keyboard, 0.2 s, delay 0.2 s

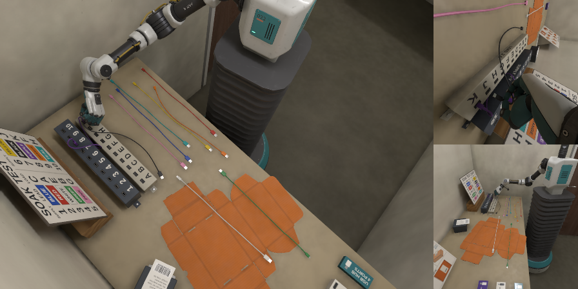R -404 1133 571, -63 63 -45, 70 20 -69, 0, tips 17 38 107, 19 52 108, 7 45 63, -10 43 56, -22 42 51. Base. Camera 2041, 10 91 40, 99 -11 0

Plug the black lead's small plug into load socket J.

> f1 thumb 0 -3 2 index -1 2 2
